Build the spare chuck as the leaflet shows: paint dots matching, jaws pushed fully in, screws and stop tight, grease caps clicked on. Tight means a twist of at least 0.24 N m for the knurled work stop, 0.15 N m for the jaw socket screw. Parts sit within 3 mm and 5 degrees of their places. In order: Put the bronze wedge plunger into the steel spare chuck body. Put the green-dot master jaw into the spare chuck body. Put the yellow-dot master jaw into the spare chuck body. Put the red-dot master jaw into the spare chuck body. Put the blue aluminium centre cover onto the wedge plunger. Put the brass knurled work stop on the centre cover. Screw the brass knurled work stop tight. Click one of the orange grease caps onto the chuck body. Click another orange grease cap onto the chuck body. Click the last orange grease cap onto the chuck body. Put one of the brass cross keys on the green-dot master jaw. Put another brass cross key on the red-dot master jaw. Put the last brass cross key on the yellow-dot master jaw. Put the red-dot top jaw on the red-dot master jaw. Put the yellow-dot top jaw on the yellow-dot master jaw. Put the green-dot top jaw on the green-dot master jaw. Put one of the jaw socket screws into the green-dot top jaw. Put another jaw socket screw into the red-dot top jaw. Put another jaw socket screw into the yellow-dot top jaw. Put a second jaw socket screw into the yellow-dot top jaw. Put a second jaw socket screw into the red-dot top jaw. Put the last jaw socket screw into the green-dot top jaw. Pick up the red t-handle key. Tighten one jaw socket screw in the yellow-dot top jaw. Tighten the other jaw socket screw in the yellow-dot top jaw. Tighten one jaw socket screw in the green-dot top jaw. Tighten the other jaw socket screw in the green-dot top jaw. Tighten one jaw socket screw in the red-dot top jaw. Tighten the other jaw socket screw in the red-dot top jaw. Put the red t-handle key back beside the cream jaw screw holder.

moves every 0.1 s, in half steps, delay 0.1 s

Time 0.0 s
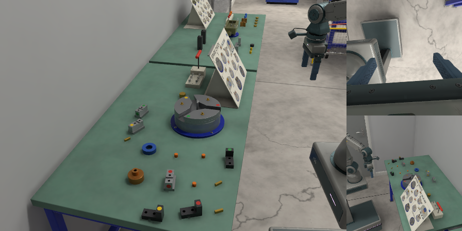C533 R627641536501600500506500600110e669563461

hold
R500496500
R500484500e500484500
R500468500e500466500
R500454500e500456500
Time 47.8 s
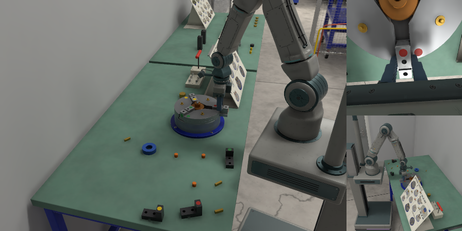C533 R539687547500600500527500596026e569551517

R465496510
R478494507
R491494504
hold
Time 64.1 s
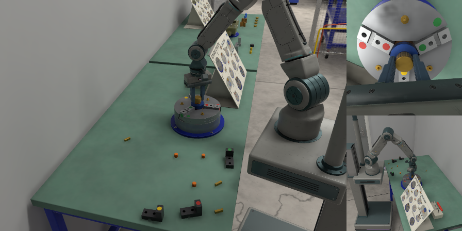C533 R518680553500600500405500469032e574555531

R502504500500592500500
R502504500500606500500
R502502500502610500500
R502502499502610500500
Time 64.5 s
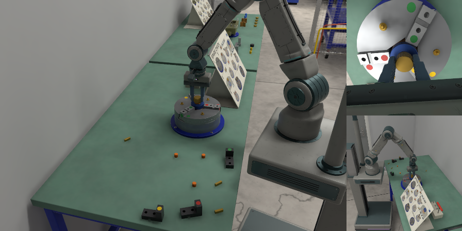C533 R518680553500600500407500536032e570555526

R504502499500608502500
R504502499500608502500
R504502499500610500500
R504502499500610500500
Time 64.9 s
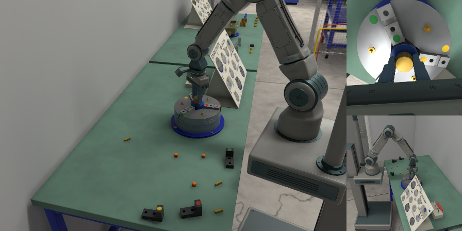C533 R518680553499600500462499592032e566554521

R505502497500608500500
R505502497500608500500
R505502497500610500500
R505502495500610500500
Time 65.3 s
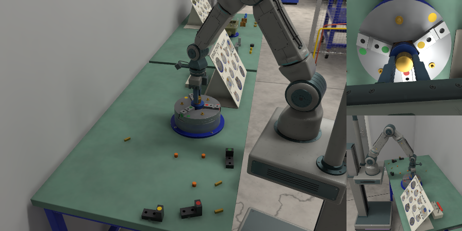C533 R518680553499600501541499591032e562554515

R505502495498608501500e473504468
R505500495498608501500
R503500495498610501500
R503500495498610501500
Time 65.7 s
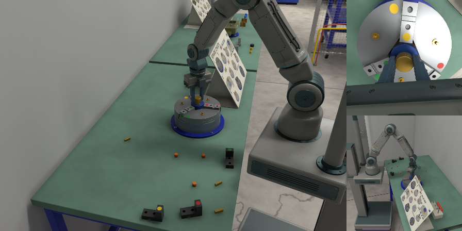C533 R518680553500600501597500523032e555555507

R501500494498608501500
R501500494500608502500
R501500494500608502500
R501500494499608504500
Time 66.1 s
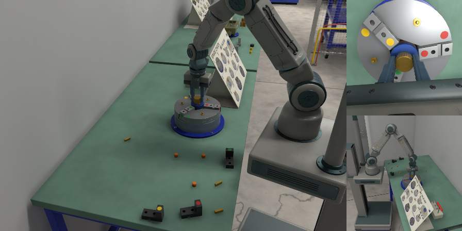C533 R518680553501600501589500455032e551557502

R500500494499610504500
R499500496500610502500
R499500496500608502500
R499500496501608502500
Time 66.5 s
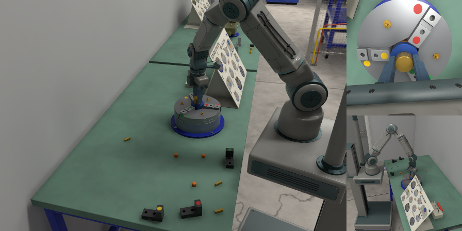C533 R519680553500600501528500404032e546560496

R499500498501602502500
R499498498500564502500
hold
R499498498500504500500
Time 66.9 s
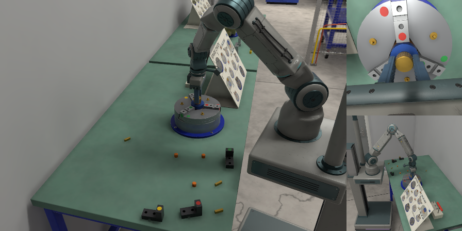C533 R519680553500600501471501404032e541563491

hold
hold
R499500498500500502512
hold
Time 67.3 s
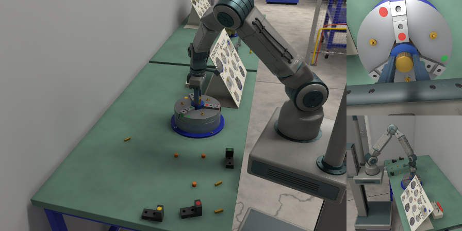C533 R518680553500600500470500405044e541563490

hold
R499500504
R497500503500492498500
R500500502500456498500
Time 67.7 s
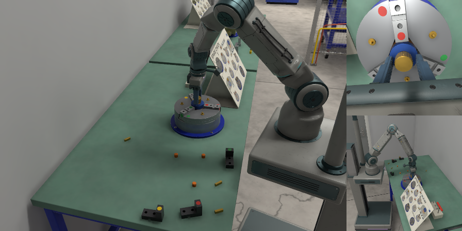C533 R518680553500600501473501404044e541563491

R500500500500416500500
R502500500500398500500
R500498500500396500500
R500500500500394498500
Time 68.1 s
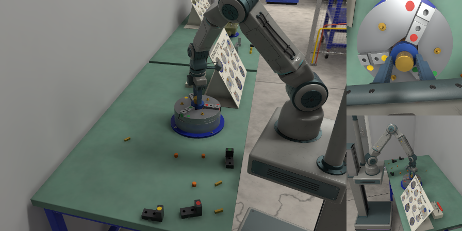C533 R518680553500600500541501409044e546559497

R500500500502394499500
R500500500500396500500
R500498500500396500500
R500500502500394498500
